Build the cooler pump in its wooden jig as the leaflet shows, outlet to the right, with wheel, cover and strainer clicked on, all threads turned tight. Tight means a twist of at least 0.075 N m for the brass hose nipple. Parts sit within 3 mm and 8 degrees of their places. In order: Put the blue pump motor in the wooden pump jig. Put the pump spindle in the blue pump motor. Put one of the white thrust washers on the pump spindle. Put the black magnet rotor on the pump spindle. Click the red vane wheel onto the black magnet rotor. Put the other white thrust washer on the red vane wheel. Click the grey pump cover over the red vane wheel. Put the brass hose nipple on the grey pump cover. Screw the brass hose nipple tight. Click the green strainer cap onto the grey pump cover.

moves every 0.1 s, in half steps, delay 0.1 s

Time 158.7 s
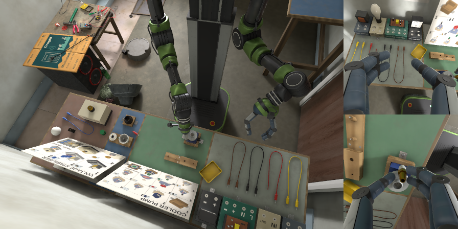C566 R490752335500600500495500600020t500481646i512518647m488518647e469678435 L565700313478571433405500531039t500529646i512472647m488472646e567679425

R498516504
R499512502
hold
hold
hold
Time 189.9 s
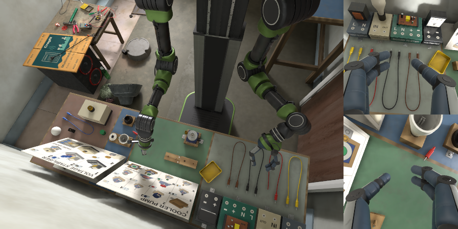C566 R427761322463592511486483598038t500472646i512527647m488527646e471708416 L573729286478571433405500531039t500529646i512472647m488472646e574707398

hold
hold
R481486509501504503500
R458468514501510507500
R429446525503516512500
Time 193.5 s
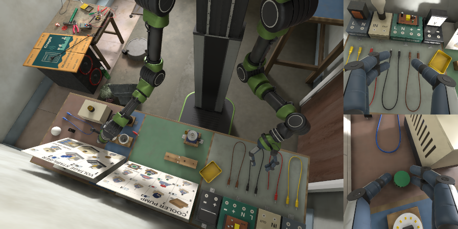C566 R359772347445571545546480587032t500475646i512524647m488525646e452704400 L573730286478571433405500531039t500529646i512472647m488472646e574709398

Rt500506500i500495500m500496500
Rt500506500i500495500m500495500
Rt500500499i500495500m500501500
Ri500495500
Ri500495500
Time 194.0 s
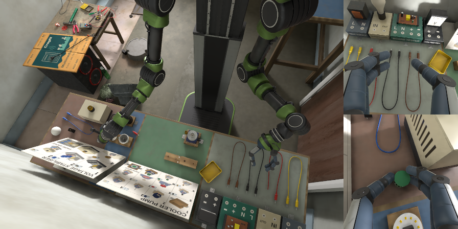C566 R358772347445571545545480587022t500480646i512517647m488522647e452704400 L573730286478571433405500531039t500529646i512472647m488472646e574709398

Ri500494500m500499500
Ri500494500
Rt500499501i500494500
Ri500494500
Ri500493499
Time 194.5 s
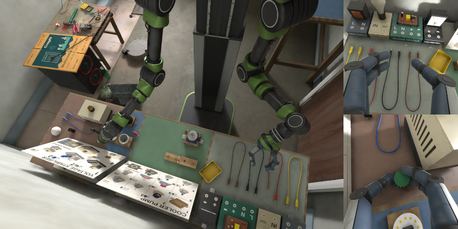C566 R359772347445571545545480587021t500479645i512511647m488522647e452704400 L573730286478571433405500531039t500529646i512472647m488472646e574709398

Rt500503499i500497498m500497499
R499500502t500505498i500497498m500496499
Rt500506498m500496499
Ri500498499m500496499
Ri500497499m500495499
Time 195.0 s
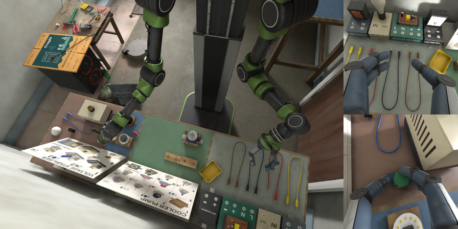C566 R358772347445570545545480587017t500479645i512507646m488521647e452704400 L573730286478571433405500531039t500529646i512472647m488472646e574709398

Rt500505499i500496499
hold
Rm500494499
Rt500506498m500493498
R502496501t500508497i500496498
R504478502m500492497
R509454500498498499500t500506498i500497499m500493498
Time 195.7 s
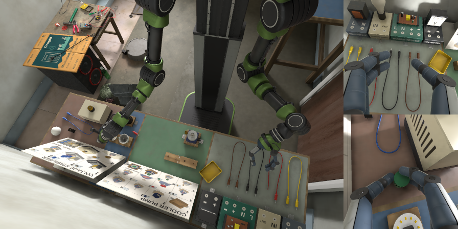C566 R358771347445570545546480587016t500480645i512505646m488521647e452704400 L573730286478571433405500531039t500529646i512472647m488472646e574709398

R529424498500484500500t500504499i500498499m500494498
R556404497500470500500
R582394498500454500500
R600394497500446500500t500506498m500493498
R615404493500438500500i500497499m500492498
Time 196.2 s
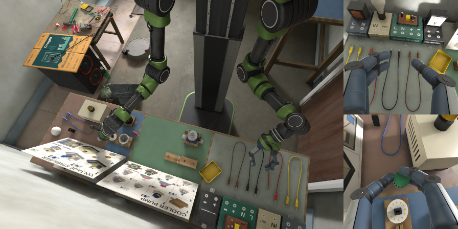C566 R365758346440571538535480592015t500480645i512505646m488521647e460707408 L573730286478571433405500531039t500529646i512472647m488472646e574709398

R625418491500432500500t500507498
R635436489500426500500
R641450490500422500500t500507498
R646460489499420502500m500491497
R647468490499420502500
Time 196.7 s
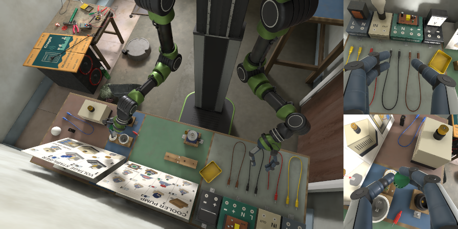C566 R388743344430571508491480598015t500481645i512505646m488521647e476709427 L573730286478571433405500531039t500529646i512472647m488472646e574709398

R650474489500418500500
R650478489500418500500
R648480488500416500500
R648480488500416500500
R646480488500416500500
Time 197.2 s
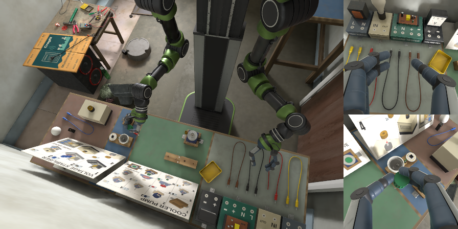C566 R420737340437570467438480576015t500480645i512505646m488521646e487705448 L573730286478571433405500531039t500529646i512472647m488472646e574709398

R646480488499416497500
R645480487499416497500
R645482487499416497500
R645484485500416500500
R645486485500416500500
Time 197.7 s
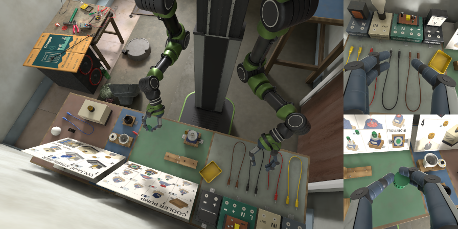C566 R446734337460570441409480537015t500480645i512505646m488521646e487703454 L573730286478571433405500531039t500529646i512472647m488472646e574709398

R645490485500416500500
R645498485501416498500
R644514484501418498500
R640532483501422498500
R629554482501426498500
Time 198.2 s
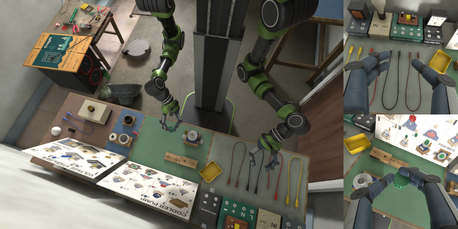C566 R475732334497570429404479484015t500480645i512505646m488521646e480704453 L573730286478571433405500531039t500529646i512472647m488472646e574709398

R617570485501432498500
R595572489503442499500
R574564492503454499500
R546542495501470498500
hold
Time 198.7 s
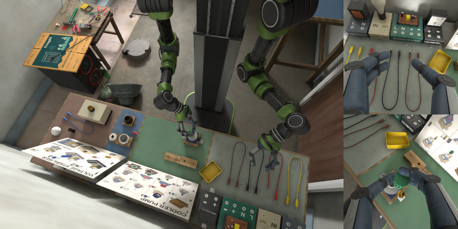C566 R497744331527571434419479445015t500481645i512505646m488521646e474707443 L573730286478571433405500531039t500529646i512472647m488472646e574709398

R508510502t500504499i500500499m500493498
hold
hold
hold
hold
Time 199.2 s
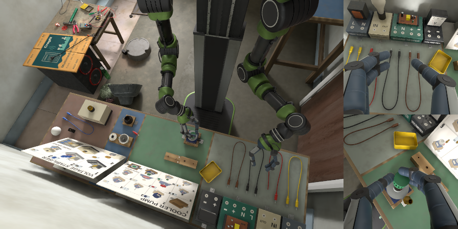C566 R500747330532570436423480439015t500480645i512505645m488521646e474708441 L573730286478571433405500531039t500529646i512472647m488472646e574709398

hold
R498500510495500502500
R496504518488500503500
R496508523486500502500
R495514520488500503500
R499516513
